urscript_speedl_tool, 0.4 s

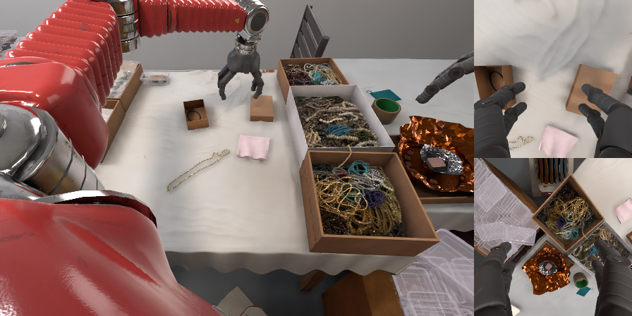R 357 224 274, 0 100 0, -70 0 72, 126, tips 18 -74 147, 18 74 147, -18 74 147, -18 -74 147. L 7 460 666, -11 99 8, 98 9 19, 88, tips 18 53 146, 18 -52 147, -18 -52 147, -18 52 147. Camera 543, 0 77 64, 100 0 0

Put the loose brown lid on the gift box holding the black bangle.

speedl(in_tool([0.000, 0.000, 0.000, 0.00, 0.00, 0.00]), a=5) # right
rq_move(0) # right
set_thumb([0.000, 0.000, 0.000]) # right
set_index([0.000, 0.000, 0.000]) # right
set_middle([0.000, 0.000, 0.000]) # right
set_ring([0.000, 0.000, 0.000]) # right
speedl(in_tool([-0.029, 0.153, 0.005, -0.19, -0.17, 0.47]), a=5) # left
rq_move(74) # left
set_thumb([0.000, 0.000, 0.000]) # left
set_index([0.000, 0.000, 0.000]) # left
set_middle([0.000, 0.000, 0.000]) # left
set_ring([0.000, 0.000, 0.000]) # left
